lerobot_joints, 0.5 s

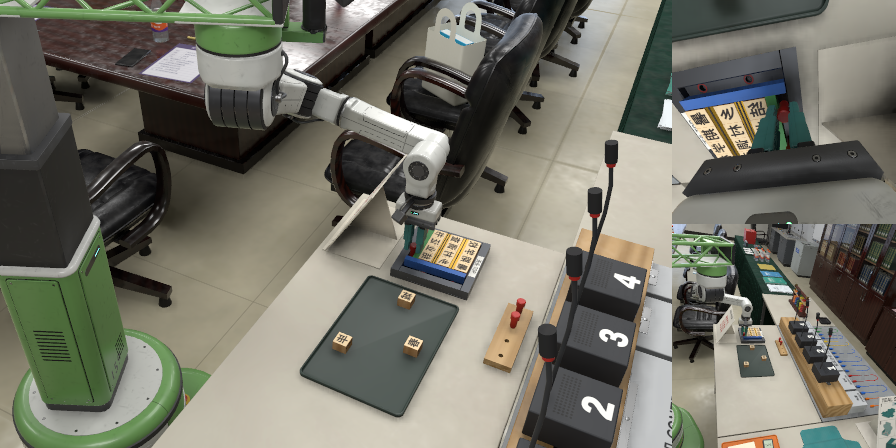R joints -84 66 106 103 -63 -80 -91, 680 171 50, 0 0 -100, -92 39 0, 18. Torso joints 483. Base. Camera 514 -1065 1042, -1 80 -61, 100 3 3
{"j1.pos": -84.3, "j2.pos": 66.3, "j3.pos": 106.4, "j4.pos": 102.5, "j5.pos": -62.9, "j6.pos": -80.5, "j7.pos": -90.7, "grip.pos": 19, "t1.pos": 483.3, "forward.pos": 0.0, "left.pos": 0.0, "turn_left.pos": 0.0}

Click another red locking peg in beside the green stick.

{"j1.pos": -84.5, "j2.pos": 66.1, "j3.pos": 106.4, "j4.pos": 102.5, "j5.pos": -62.7, "j6.pos": -80.5, "j7.pos": -90.6, "grip.pos": 35, "t1.pos": 483.7, "forward.pos": 0.0, "left.pos": 0.0, "turn_left.pos": 0.0}
